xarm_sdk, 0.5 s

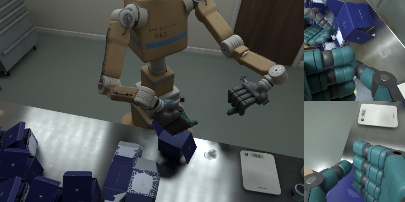R 599 -216 222, 36 63 -69, 85 -53 -4, 2, tips 0 -19 180, 43 8 183, 14 8 183, -14 8 183, -43 8 183. L 663 9 244, -11 -81 -57, 3 57 -82, 0, tips 0 0 181, 43 -9 145, 14 -9 145, -14 -9 145, -43 -9 145. Camera 1139 -732 1125, -60 36 -72, 52 85 0
right.set_servo_cartesian([598.5, -216.5, 221.5, -176.3, -46.2, 55.2])
right.set_gripper_position(10)
right.move_thumb(0.0, -19.4, 180.4)
right.move_index(42.7, 8.2, 183.4)
right.move_middle(14.2, 8.2, 183.4)
right.move_ring(-14.2, 8.2, 183.4)
right.move_little(-42.7, 8.2, 183.4)
left.set_servo_cartesian([663.4, 8.7, 243.6, -125.0, -2.3, 174.0])
left.set_gripper_position(0)
left.move_thumb(0.0, 0.0, 180.6)
left.move_index(42.7, -9.4, 145.0)
left.move_middle(14.2, -9.4, 145.0)
left.move_ring(-14.2, -9.4, 145.0)
left.move_little(-42.7, -9.4, 145.0)

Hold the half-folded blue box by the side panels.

right.set_servo_cartesian([598.5, -216.3, 221.7, -176.3, -46.2, 55.2])
right.set_gripper_position(185)
right.move_thumb(0.0, -35.5, 180.4)
right.move_index(42.7, 28.0, 183.0)
right.move_middle(14.2, 28.0, 183.0)
right.move_ring(-14.2, 28.0, 183.0)
right.move_little(-42.7, 28.0, 183.0)
left.move_thumb(0.0, 0.0, 180.7)
left.move_index(42.7, -8.8, 144.7)
left.move_middle(14.2, -9.1, 145.2)
left.move_ring(-14.2, -9.1, 145.2)
left.move_little(-42.7, -9.4, 144.9)
